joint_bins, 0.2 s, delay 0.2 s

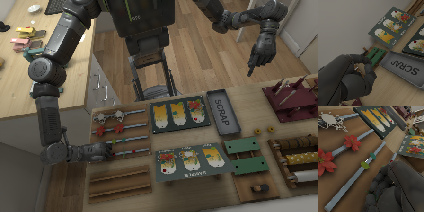R joints 66 43 -83 41 125 -78 -106, 509 -354 8, 0 3 -100, -4 100 3, 0, tips 18 35 105, 19 56 107, 7 44 68, -10 41 61, -21 40 55. L joints 1 38 31 114 74 -85 -32, 392 383 162, 23 -16 -96, -80 54 -28, 0, tips 33 -78 94, 29 -110 122, 6 -40 64, -10 -38 59, -22 -38 55. Torso joints 374. Base. Camera 786 -104 747, -50 6 -86, 28 96 -9

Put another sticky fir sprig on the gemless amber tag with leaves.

130 137 129 168 121 144 159 1 128 128 128 128 127 128 128 128 128 128 128 128 128 128 128 128 128 128 128 128 128 128 0 128 128 128 128 128 128 128 128 128 128 128 128 128 128 128 128 128 128 128
